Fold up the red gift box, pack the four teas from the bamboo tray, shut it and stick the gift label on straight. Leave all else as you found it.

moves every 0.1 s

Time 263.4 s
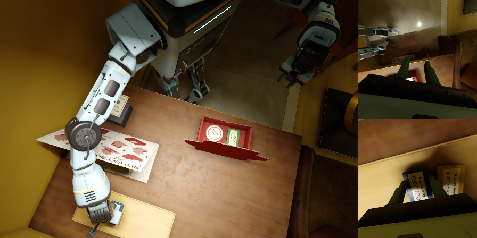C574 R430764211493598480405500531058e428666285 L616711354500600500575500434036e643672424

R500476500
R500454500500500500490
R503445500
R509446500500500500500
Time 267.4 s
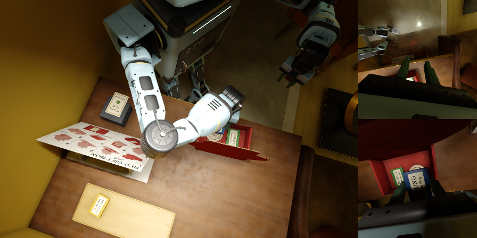C574 R549730307495598480402499522058e490650277 L616711354500600500575500434036e642672424

R541532483500499500500e529521508
R546522481e531515511
R543524483e530516513
R536527486
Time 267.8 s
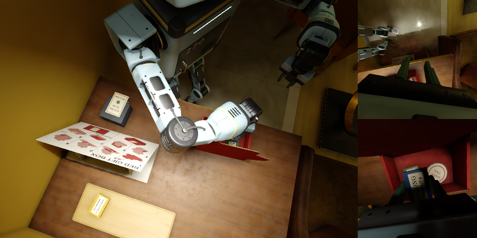C574 R565740301494598480402499521058e504659282 L617711354500600500575500434036e643672424

R521517491
hold
hold
hold
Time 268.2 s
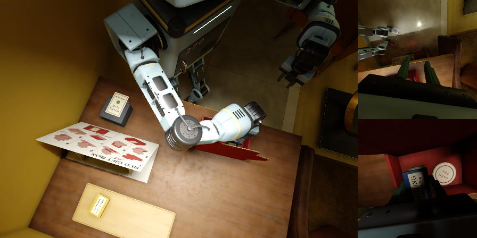C574 R571744299495598480402500521058e507662284 L616711354500600500575500434036e643672424

R500501499
hold
R500511499
R500529499
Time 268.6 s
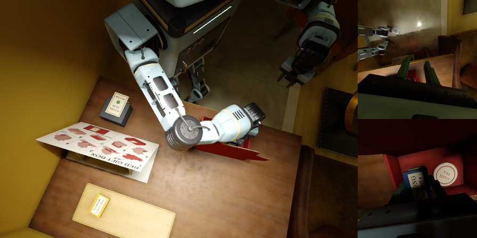C574 R571748299495598480402499521058e508663285 L616711354500600500575500434036e643672424

R500537499
R500531499e503516505
R500520499500499499500e502509503
R500509500
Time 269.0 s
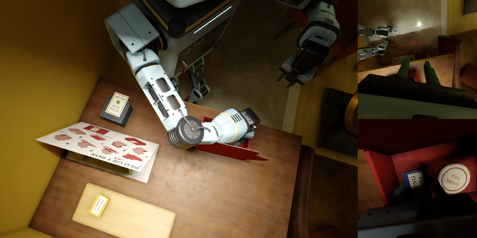C574 R571760299495598480402500521058e509671287 L617711354500600500575500434036e643672424

R499503500500500500514
R500500500500500500510
hold
hold
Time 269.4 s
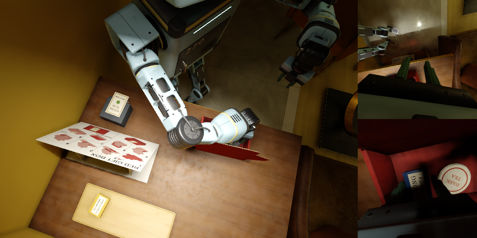C574 R571760299496598480402500521068e509671287 L616711354500600500575500434036e643672424

R500488500
R500465499
R494452501500500500514e489470490
R483453506e483469488
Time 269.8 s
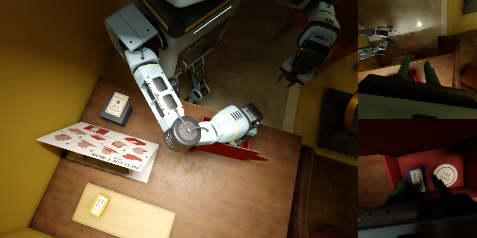C574 R569744299496598480402500520077e506663284 L617711354500600500575500434036e643672424

R470465511501501500500e475476487
R458475514e468483486
R455476515e466484488
R457471516501501501500e468482490
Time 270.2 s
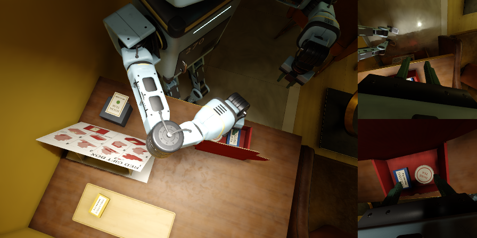C574 R551732305497598480402501521082e493654278 L616711353500600500575500434036e642672424

R464462515e471477493
R470458513501502501500e475476496
R473454512e477473498
R473454512501502501500e478474500
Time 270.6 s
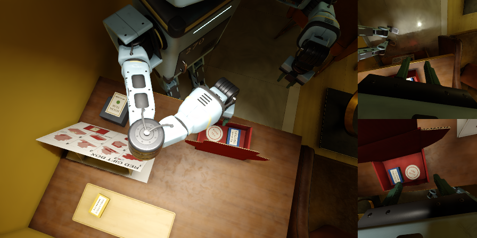C574 R538713311496598481403501523082e482643276 L616711354500600500575500434036e643672424

R471456507500502501500e472476501
R467458497500502501500e462479502
R464466485501502501500e451487503
R462477473501503501500e441499504
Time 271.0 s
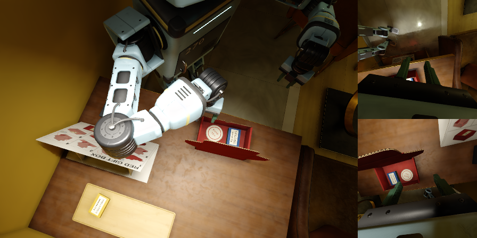C574 R523696307495598482403500526082e464635276 L616712354500600500575500434036e643672424

R462483465e439505509
R462487462500502501500
R465489460499502501500
R469491456499502500500
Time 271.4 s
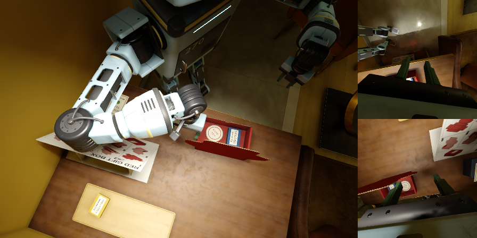C574 R507691290495598482404500528082e438639280 L616711354500600500575500434036e642672424

R474494452498502500500
R478497449
R482499447497501500500
R484500446497501500500
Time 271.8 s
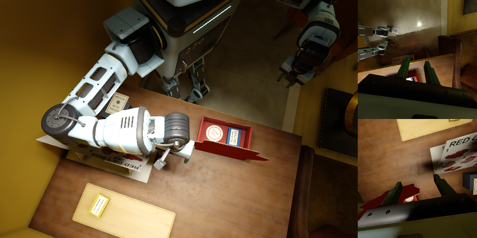C574 R498689267495598479405502530082e426644285 L616711354500600500575500434036e642672424

R484500446497501500500
R484500446496501500500e497500502
R484500446496501500500
R484500446497501500500
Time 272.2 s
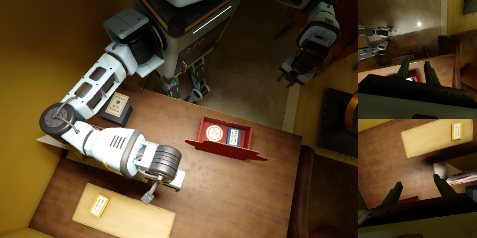C574 R491689243495597476405503532082e424645286 L616711354500600500575500434036e642672424

R482501446497501500500
R480502448496501500500
R473506455497501500500
R464512466498502500500
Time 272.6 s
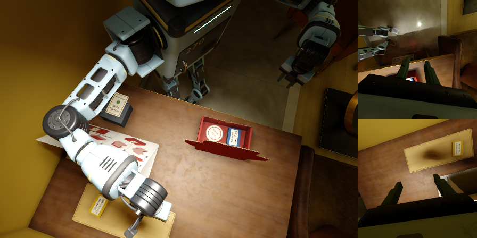C574 R480691222495596473406504533082e425646286 L617711353500600500575500434036e642672424

R456516477499503501500
R451519485500503501500
R452522491500502501500
R453527496501502500500
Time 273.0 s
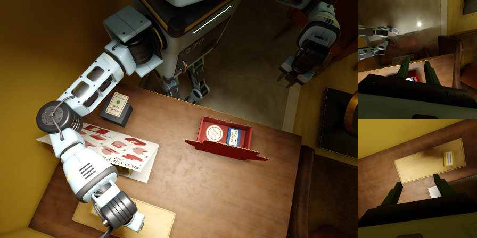C574 R459701216492596473407503537082e418651290 L616711354500600500575500434036e642672424

R456530501502501500500
R457533504502501500500
R458535505502501500500
R458536506502501500500
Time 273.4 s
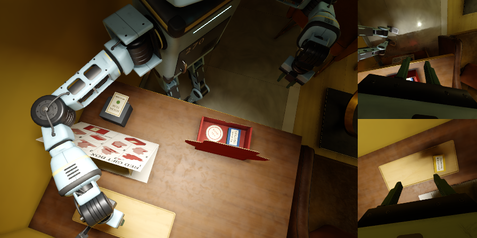C574 R440716217492597477408502539082e410654297 L616711354500600500575500434036e642672424

R459536506503502500500
R460535507
R459537506502501500500
R460538506503501500500
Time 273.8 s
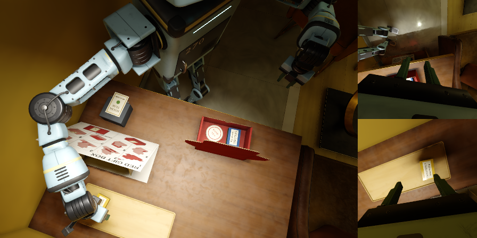C574 R424730219492598480409500540082e406656301 L616711354500600500575500434036e642672424

R468541505
R479546503501500500500
R488539502
R496518501
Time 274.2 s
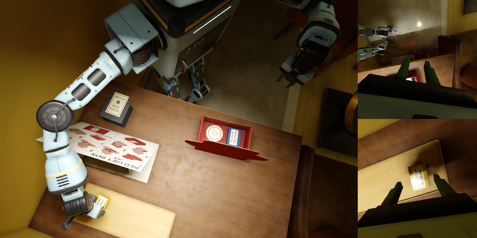C574 R413749221491598483409499541082e409658297 L616711353500600500575500434036e642672424

hold
hold
hold
hold
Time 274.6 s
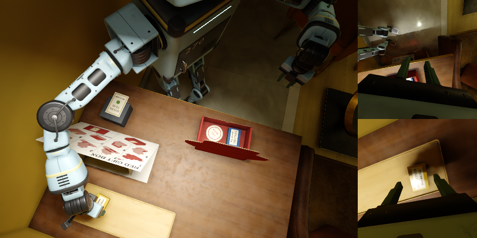C574 R413749221491598482409499541082e410658297 L616711354500600500575500434036e642672424

R499519499500502499500
R499536498500503499500
R499534499500502500500
R500523500
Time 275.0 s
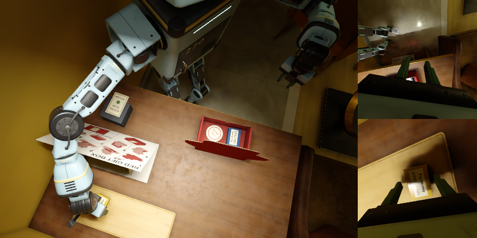C574 R413761220492598483410500544082e415662292 L617711353500600500575500434036e642672424

R500512500
hold
R500501500
R500501500500500500470
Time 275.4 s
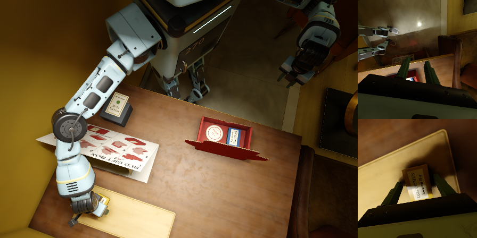C574 R413763220492598483410500544082e417663291 L616711354500600500575500434036e642672424

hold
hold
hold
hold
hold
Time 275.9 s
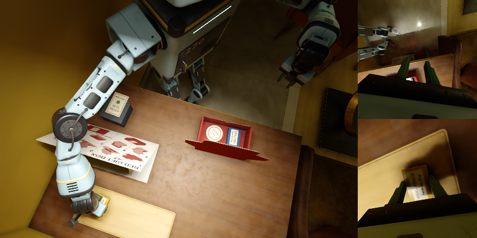C574 R413764220492598483410500544058e417664291 L616711354500600500575500434036e642672424

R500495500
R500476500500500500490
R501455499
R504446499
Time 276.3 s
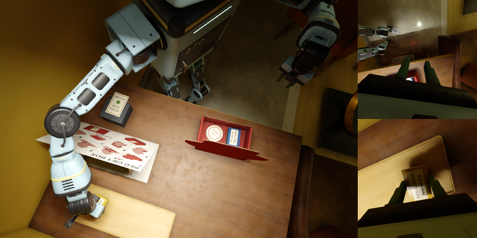C574 R413753220492598482410500544058e412659295 L616711353500600500575500434036e642672424

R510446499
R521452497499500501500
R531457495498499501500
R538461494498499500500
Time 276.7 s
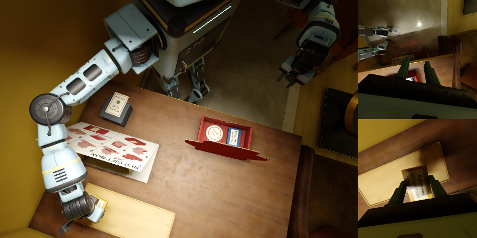C574 R422732219491598480410500543058e406656300 L616711354500600500575500434036e642672424

R541463495498499500490
R542466495498499500500
R542466494498498500500
R542464494497498500500
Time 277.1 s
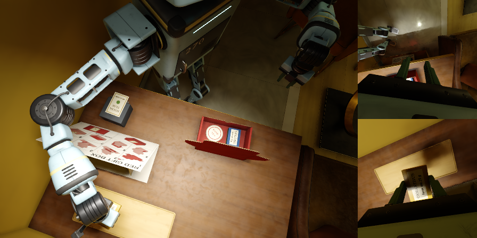C574 R438718217492597477409502542058e409655297 L616711354500600500575500434036e642672424

R542464495497499500500
R543467496498499500500
R545470499498498500500e519490483
R547473503498498500500
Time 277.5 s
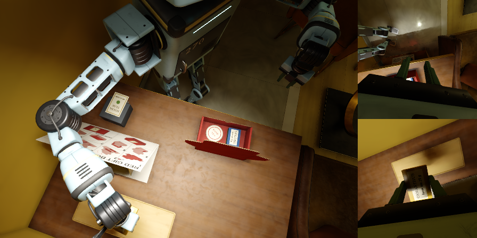C574 R457702216492596474408503540058e416652291 L616711354500600500575500434036e642672424

R549475507499497499500
R549480513500497499500
R547483519500497499500
R539488531501498500500
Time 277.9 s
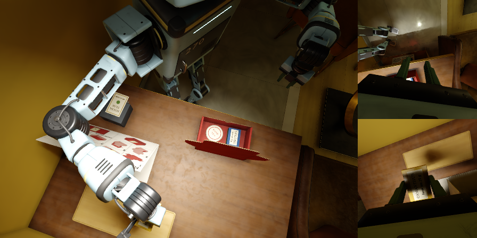C574 R481691222494596472407505535058e425648286 L617711354500600500575500434036e643672424

R530493542502498500500
R523497549502499500500e497496502
R518500552503499500500
R516501554504499500500
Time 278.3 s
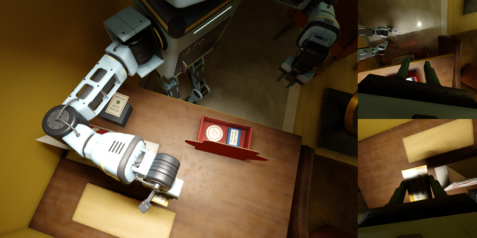C574 R491689243494596474406503533058e424647286 L616711354500600500575500434036e643672424

R516500553504499500500
R516500553503499500500
R516501553503499500500
R516501553504499500500
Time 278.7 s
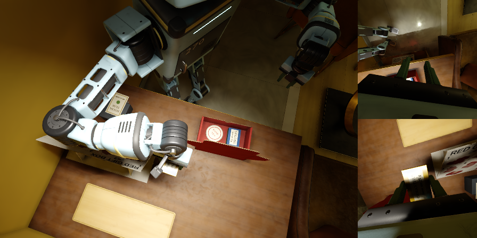C574 R498689267495597477405502532058e426647285 L616711354500600500575500434036e643672424

R517501553504499500500e516490493
R521503552503499500500
R526505549503498500500
R531510546
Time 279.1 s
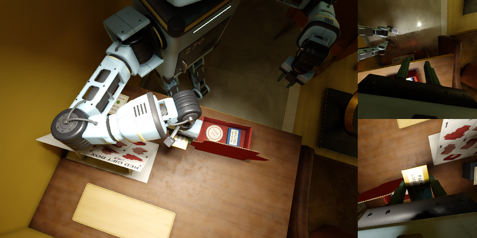C574 R507690289494598481405500530058e436643281 L616711354500600500575500434036e642672424

R535512542501498500500
R537513539501497500500
R538515536e560494491
R538522529500498499500
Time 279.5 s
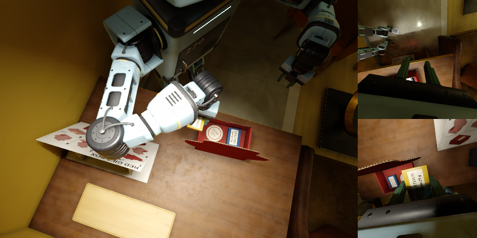C574 R523696307494598482404499527058e461640275 L616711354500600500575500434036e642672424

R537531520500497499500
R533540506
R530545494501498499500
R526546489500498499500e521524501
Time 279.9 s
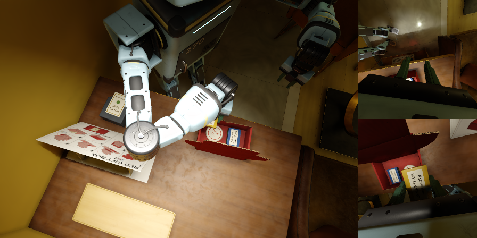C574 R538712311495598482403499524058e480648275 L617711354500600500575500434036e642672424

R526546487500498499500e520523502
R530544486500497500500e522523504
R534540486
R541530485
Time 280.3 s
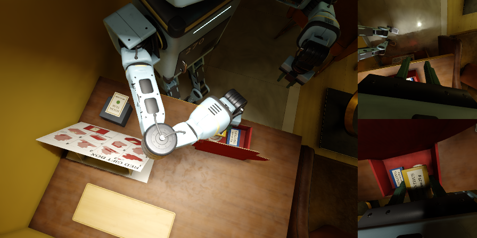C574 R549730307495598482402499522058e491658277 L616711354500600500575500434036e642672424

R545523484
R544524485
R537526488
R520517492
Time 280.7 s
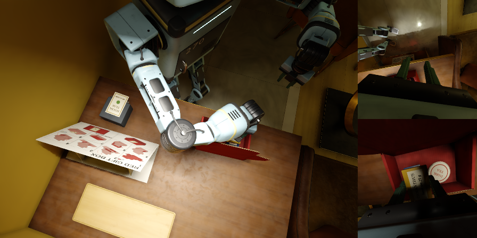C574 R569743301495598482402499522058e504666284 L617711354500600500575500434036e642672424

R506506496
Re500497499
hold
hold
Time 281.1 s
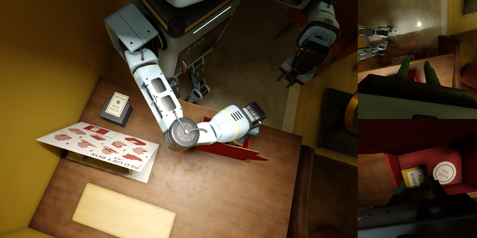C574 R571744300496598481402500521058e506666284 L616711354500600500575500434036e643672424

R501515500
R500529500
R499528501500499500500
R500517500
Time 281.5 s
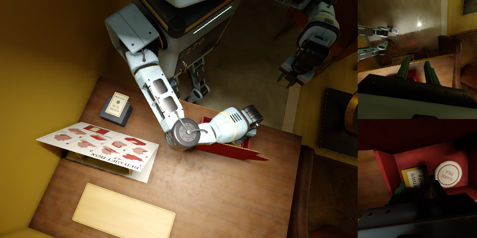C574 R571753300495598482402499521058e507671286 L617711354500600500575500434036e643672424

R500509500
R500505500500500499515
R500502500500500499510
hold
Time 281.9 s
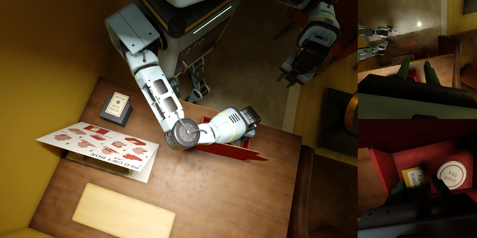C574 R571756300496598482402500521072e506673286 L616711354500600500575500434036e643672424

hold
R500496500
R500480500e500486497
R500463500500500500529e498476494
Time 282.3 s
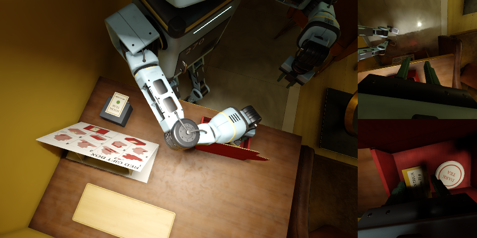C574 R571752300496598482402500521068e506670285 L617711354500600500575500434036e643672424

R497457506
R492460514
R488464522
R485469528
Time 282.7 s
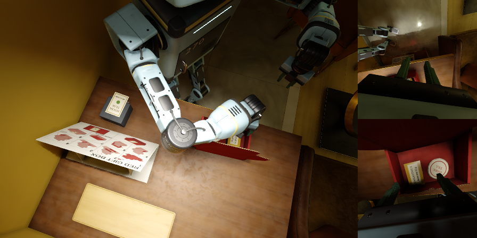C574 R568734306497598481402501520097e503661282 L616711354500600500575500434036e643672424

R483472532e500483499
R484475529
R490485518
hold
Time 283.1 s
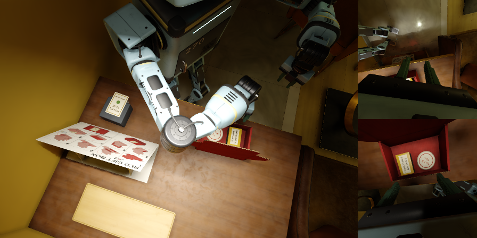C574 R561724317497598481402501520097e503655282 L616711354500600500575500434036e643672424

hold
hold
hold
R500500501 B500502498
